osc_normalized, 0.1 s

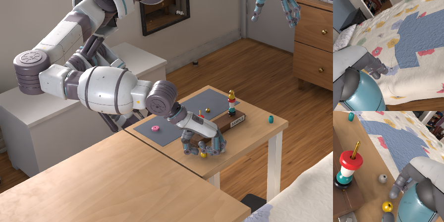R 706 -570 8, 0 0 -100, 94 34 0, 17, tips 24 32 133, 26 84 135, 9 54 93. L 745 -52 268, 0 0 -100, -100 0 0, 119, tips 22 14 152, 30 -130 154, 6 -130 154. Camera 1356 -1842 1058, -44 73 -52, 87 48 -7

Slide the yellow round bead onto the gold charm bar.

[-0.006, -0.002, -0.015, 0.000, 0.000, 0.000, 0.71, 0.000, 0.000, 0.000, 0.000, 0.000, 0.000, 0.000, 0.000, 0.000, 0.000, 0.000, 0.000, 0.000, 0.000, 0.000, -1.00, 0.000, 0.000, 0.000, 0.000, 0.000, 0.000, 0.000, 0.000, 0.000]
